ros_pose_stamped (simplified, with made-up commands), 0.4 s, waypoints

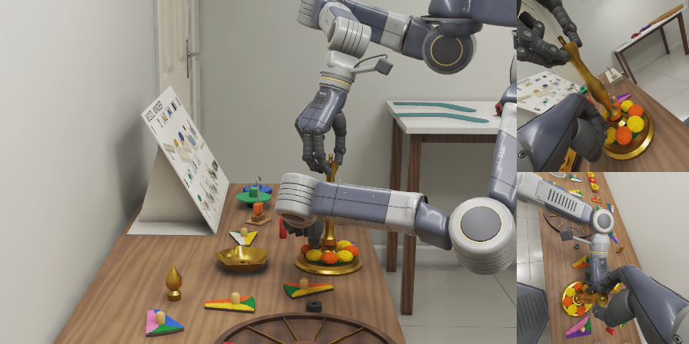R 378 -22 982, -21 -13 -97, 81 54 -24, 23, tips 16 28 124, 24 66 125, 6 66 125, -10 43 56, -22 42 51. L 409 -8 826, -19 -34 -92, 13 92 -37, 0, tips 21 -44 80, 17 -49 125, 6 -44 74, -10 -40 66, -22 -39 60. Base. Camera 716 1360 1330, -14 -96 -25, -99 14 0
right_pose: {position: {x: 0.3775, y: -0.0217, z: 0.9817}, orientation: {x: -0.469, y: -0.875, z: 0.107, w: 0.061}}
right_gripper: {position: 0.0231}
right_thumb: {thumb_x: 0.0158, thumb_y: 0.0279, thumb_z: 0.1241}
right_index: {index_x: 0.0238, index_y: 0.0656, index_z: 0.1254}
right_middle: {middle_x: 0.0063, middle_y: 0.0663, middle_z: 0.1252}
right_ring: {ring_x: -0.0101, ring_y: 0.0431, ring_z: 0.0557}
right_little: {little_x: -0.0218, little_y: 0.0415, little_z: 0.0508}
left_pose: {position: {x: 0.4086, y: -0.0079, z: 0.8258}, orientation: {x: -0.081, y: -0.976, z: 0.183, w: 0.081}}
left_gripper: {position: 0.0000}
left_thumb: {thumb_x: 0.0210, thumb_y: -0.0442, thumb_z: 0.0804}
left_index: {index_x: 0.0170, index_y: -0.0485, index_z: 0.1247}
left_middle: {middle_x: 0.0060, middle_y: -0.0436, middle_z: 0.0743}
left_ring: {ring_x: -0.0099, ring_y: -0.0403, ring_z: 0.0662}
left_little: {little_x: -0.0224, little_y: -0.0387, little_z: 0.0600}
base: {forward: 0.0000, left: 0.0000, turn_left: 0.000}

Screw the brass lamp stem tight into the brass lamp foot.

right_pose: {position: {x: 0.3789, y: -0.0223, z: 0.9822}, orientation: {x: -0.802, y: -0.584, z: 0.070, w: 0.102}}
right_gripper: {position: 0.0081}
right_thumb: {thumb_x: 0.0177, thumb_y: 0.0489, thumb_z: 0.1171}
right_index: {index_x: 0.0217, index_y: 0.0531, index_z: 0.1218}
right_middle: {middle_x: 0.0062, middle_y: 0.0554, middle_z: 0.1212}
right_ring: {ring_x: -0.0103, ring_y: 0.0434, ring_z: 0.0555}
right_little: {little_x: -0.0214, little_y: 0.0415, little_z: 0.0508}
left_pose: {position: {x: 0.4078, y: -0.0078, z: 0.8176}, orientation: {x: -0.080, y: -0.977, z: 0.177, w: 0.084}}
left_thumb: {thumb_x: 0.0213, thumb_y: -0.0442, thumb_z: 0.0805}
left_index: {index_x: 0.0171, index_y: -0.0460, index_z: 0.1235}
left_middle: {middle_x: 0.0060, middle_y: -0.0436, middle_z: 0.0742}
left_ring: {ring_x: -0.0104, ring_y: -0.0400, ring_z: 0.0669}
left_little: {little_x: -0.0226, little_y: -0.0381, little_z: 0.0604}
base: {forward: 0.0000, left: 0.0003, turn_left: 0.000}
